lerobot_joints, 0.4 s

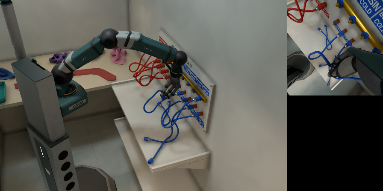R joints 49 46 66 76 -33, 412 -414 1087, -65 25 -72, 71 -16 -69, 15, tips 14 30 127, 21 60 127, 4 60 128. Torso joints 718. Base. Camera -600 -1247 2046, 58 56 -59, 70 -72 0
{"j1.pos": 49.1, "j2.pos": 45.6, "j3.pos": 66.3, "j4.pos": 76.1, "j5.pos": -32.8, "grip.pos": 16, "thumb_x.pos": 14.4, "thumb_y.pos": 29.9, "thumb_z.pos": 126.8, "index_x.pos": 21.5, "index_y.pos": 59.8, "index_z.pos": 127.3, "middle_x.pos": 4.4, "middle_y.pos": 60.2, "middle_z.pos": 128.5, "t1.pos": 718.2, "forward.pos": 0.0, "left.pos": 0.0, "turn_left.pos": 0.0}

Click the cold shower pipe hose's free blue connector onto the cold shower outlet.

{"j1.pos": 49.2, "j2.pos": 42.8, "j3.pos": 65.5, "j4.pos": 74.5, "j5.pos": -59.6, "grip.pos": 0, "thumb_x.pos": 15.8, "thumb_y.pos": 60.0, "thumb_z.pos": 117.0, "index_x.pos": 20.5, "index_y.pos": 45.4, "index_z.pos": 122.7, "middle_x.pos": 4.7, "middle_y.pos": 45.5, "middle_z.pos": 122.7, "t1.pos": 718.2, "forward.pos": -0.1, "left.pos": 0.0, "turn_left.pos": 0.0}
